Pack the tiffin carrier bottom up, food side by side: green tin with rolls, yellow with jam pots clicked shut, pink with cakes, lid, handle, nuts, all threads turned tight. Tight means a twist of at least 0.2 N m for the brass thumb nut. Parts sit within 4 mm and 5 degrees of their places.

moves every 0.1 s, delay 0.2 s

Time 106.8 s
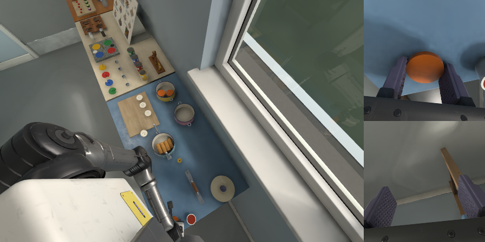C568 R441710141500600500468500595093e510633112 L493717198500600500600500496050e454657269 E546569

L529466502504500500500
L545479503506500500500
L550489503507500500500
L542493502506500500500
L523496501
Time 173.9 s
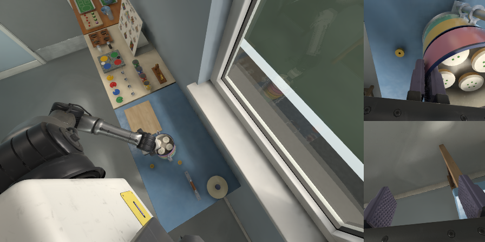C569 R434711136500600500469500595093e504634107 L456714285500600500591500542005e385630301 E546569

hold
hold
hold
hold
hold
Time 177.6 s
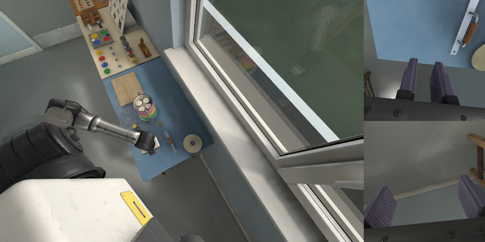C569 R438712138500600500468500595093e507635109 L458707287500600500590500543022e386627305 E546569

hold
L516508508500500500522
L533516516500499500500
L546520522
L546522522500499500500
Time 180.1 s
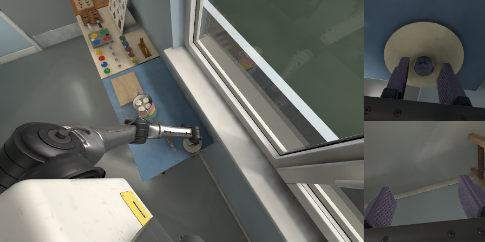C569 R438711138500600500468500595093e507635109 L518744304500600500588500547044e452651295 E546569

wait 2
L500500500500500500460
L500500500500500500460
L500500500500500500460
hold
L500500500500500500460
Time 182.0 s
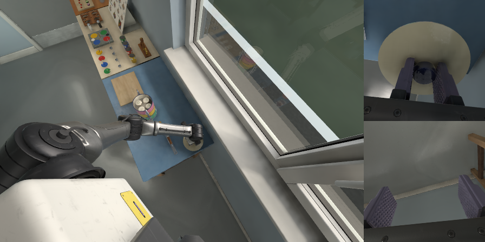C569 R438711138500600500468500595093e507635109 L518723304500600500587500549030e441648302 E546569

L495445503500497500500
L488449509500497500500
L479454516500497500500
L468465523499496501500
L461477528499496501500e462484514
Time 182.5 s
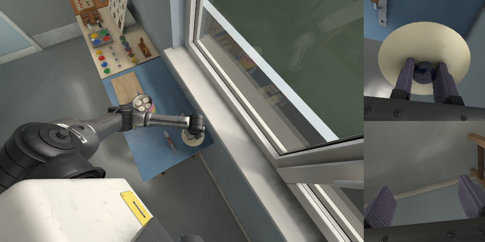C569 R438712138500600500468500595093e507635109 L513696308500600501585499553030e431643310 E546569

L457488531500497500500
L455495532500497500500
L455499533500497500500
L455500533500497500500
L455500532500497500500
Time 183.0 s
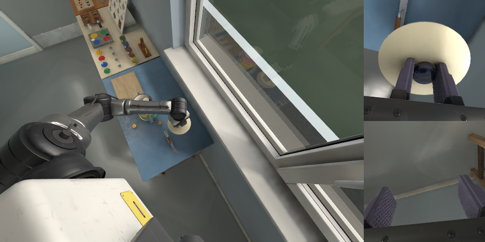C569 R438712138500600500468500595093e507635109 L491690323500600500581500558030e410633317 E546569

L455499532500497500500
L455499533
L455499533501497501500
L454500532501497501500
L455500532500497500500
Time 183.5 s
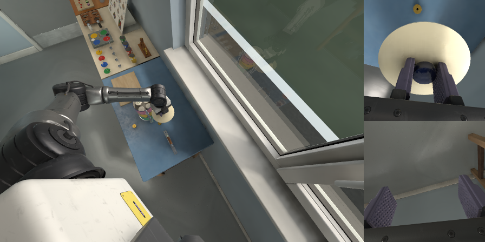C569 R437712138500600500468500595093e507635109 L468690340500600500578500562030e392618321 E546569

L454500532500497500500
L455499533500497500500
L456501532500498500500
L458504530500498500500
L470515521500497500500
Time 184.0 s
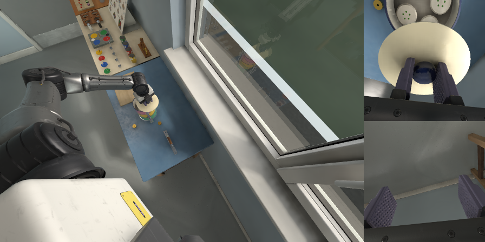C569 R438712138500600500468500595093e507635109 L447690355500600500575500566030e383605323 E546569

L484523511
L495518503
L499507501
L500500501501499500500
hold
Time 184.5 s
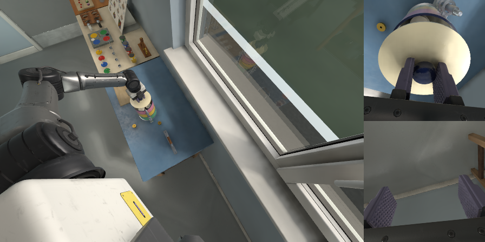C569 R438711138500600500468500595093e507635109 L435697363500600500573500568030e382604322 E546569

L500500499500500500500
hold
hold
hold
hold
L500513501e504514495
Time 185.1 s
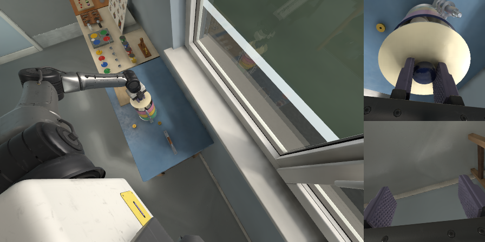C569 R438712138500600500468500595093e507635109 L435697363500600500573500568030e382604322 E546569

L500525501
L501528499
L501520500
L500511501
L499506500500500500511
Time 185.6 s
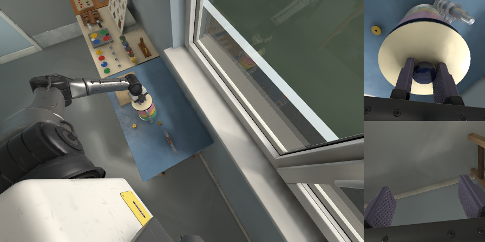C569 R438711138500600500468500595093e507635109 L436707363500600500573500568030e385613320 E546569

hold
hold
hold
hold
hold
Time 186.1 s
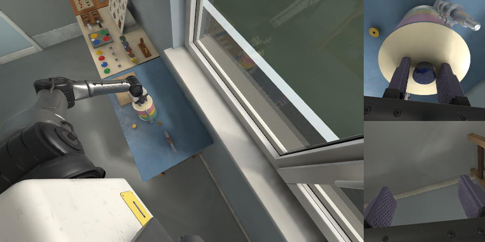C569 R438712138500600500468500595093e507635109 L436708363500600500573500568041e386614319 E546569

L500481499
L503464498500500500492
L513459494501501500500
L527468485500503500500
L540482476499505500500
L546494473499506500500
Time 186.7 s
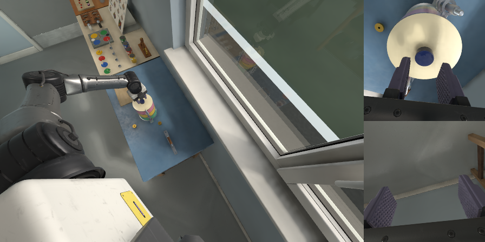C569 R437712138500600500468500595093e507635109 L439695361500600501574499568040e382605322 E546569

L548503470500506500500
L546509469500506500508
L540518467500507500500
L532528466500507500500
L521538466500507500500
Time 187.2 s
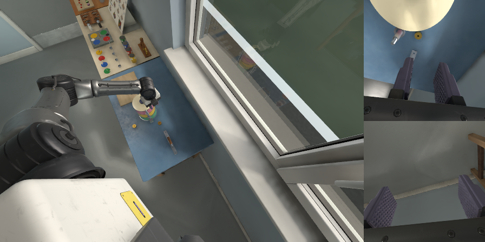C569 R438711138500600500468500595093e507635109 L462695346500600501580500559033e392618320 E546569

L512544468500506500500
L506547470500506500500
L503547472500506500492
L501541476500505500500
L501533481500504500500
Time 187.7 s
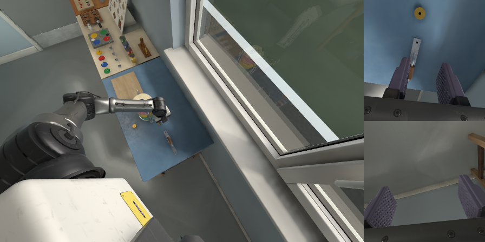C569 R438711138500600500468500595093e507635109 L470716330500600500587500550041e401633312 E546569

L500519489
hold
hold
hold
hold
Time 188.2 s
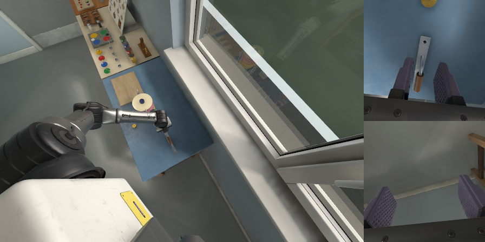C569 R437711138500600500468500595093e507635109 L471727323500600500589500545033e404637308 E546569

hold
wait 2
L508506486
L515512471
L520516460e513519478
L519516463e513518478
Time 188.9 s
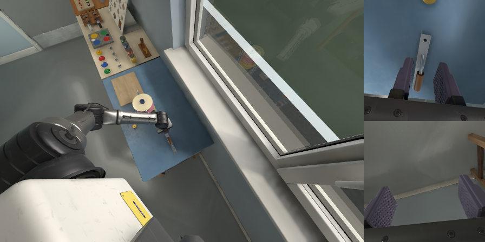C569 R438712138500600500468500595093e507635109 L474729318500600500589500545033e406640305 E546569

L513517475e513514483
L507519487e512510489
L502520496e510507492
L501519499
L501512500
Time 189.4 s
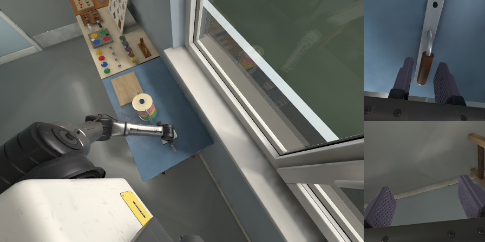C569 R437712138500600500468500595093e507635109 L479739306499600500589500545033e412647297 E546569

hold
hold
L499500500500500500466
hold
hold
hold
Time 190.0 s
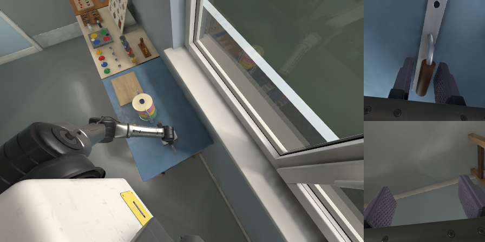C569 R438711138500600500468500595093e507635109 L479742306500600500589500545033e414648297 E546569

hold
hold
hold
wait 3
L500482500
L499464502
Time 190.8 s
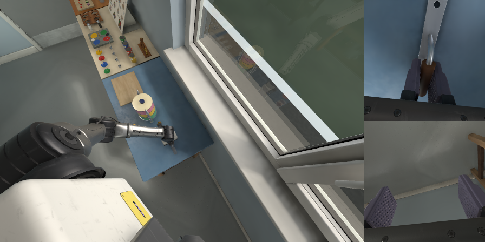C569 R438711138500600500468500595093e507635109 L479742306500600500589500545015e414648297 E546569

L497453510
L495453518
L493457528
L490463537
L489466542500501500500
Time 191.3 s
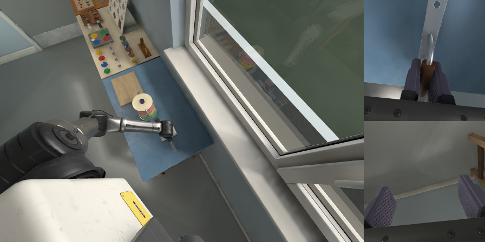C569 R438711138500600500468500595093e507635109 L478723311500600501589500545015e404639305 E546569

L489467542
L488467541
L488467542
L487467542
L487467542500501500500
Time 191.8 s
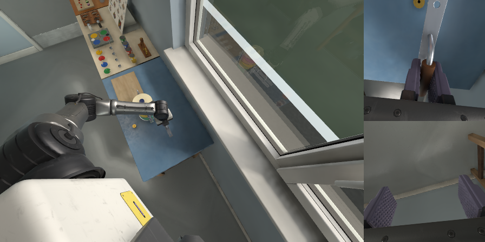C569 R438711138500600500468500595093e507635109 L472705332500600501590500545015e398626317 E546569

L482470540
L475473539
L466479534e480472507
L459485529
L453493522500501500500
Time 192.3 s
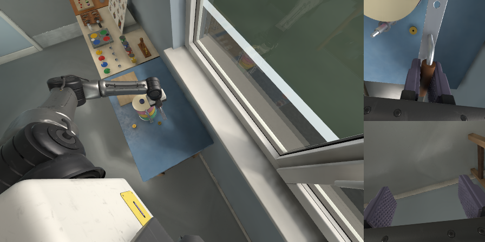C569 R438711138500600500468500595093e507635109 L462690353500600500590500544015e391612324 E546569

L451498518
L456502511
L465503507
L480502503
L492501501
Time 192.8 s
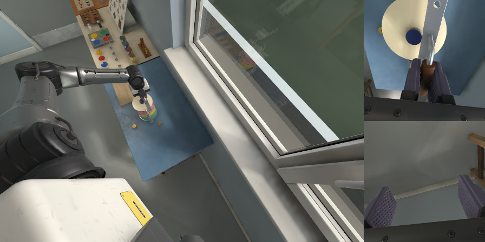C569 R437711138500600500468500595093e507635109 L441688362500600500590500543015e382599325 E546569

hold
hold
L500504500501500501500
L500509500502500501500
L501511500
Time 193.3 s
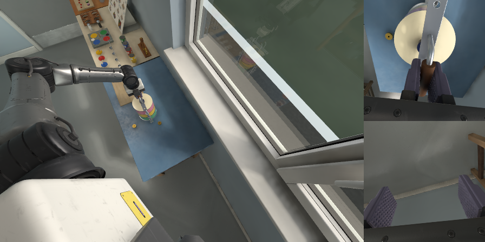C569 R438711138500600500468500595093e507635109 L436689363500600501590500543015e380597325 E546569

L500510500
L500506500501500500500
L500502500
hold
hold
